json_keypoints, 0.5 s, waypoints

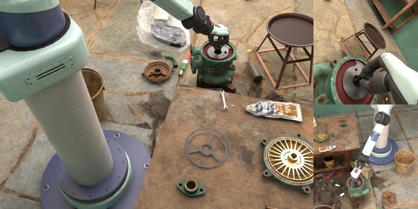R 711 78 330, 10 -9 -99, 99 -9 10, 2, tips 15 39 124, 24 56 126, 7 56 125, -10 40 66, -22 39 60. Camera -54 -648 1187, 32 55 -77, 82 -57 -6
{"arm": {"points": [699.9, 89.2, 449.2, 700.4, 78.8, 329.1, 722.2, 76.8, 331.4], "thumb": [15.2, 38.6, 124.2], "index": [23.7, 55.6, 125.8], "middle": [6.6, 55.5, 124.9], "ring": [-10.0, 40.5, 65.7], "little": [-21.7, 39.5, 59.9]}}

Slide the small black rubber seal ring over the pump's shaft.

{"arm": {"points": [696.1, 87.8, 442.3, 696.1, 77.8, 322.2, 717.9, 75.8, 324.4], "thumb": [14.7, 38.3, 124.3], "index": [23.7, 55.6, 124.8], "middle": [6.6, 56.1, 125.2], "ring": [-10.0, 40.4, 66.0], "little": [-21.4, 39.5, 60.1]}}
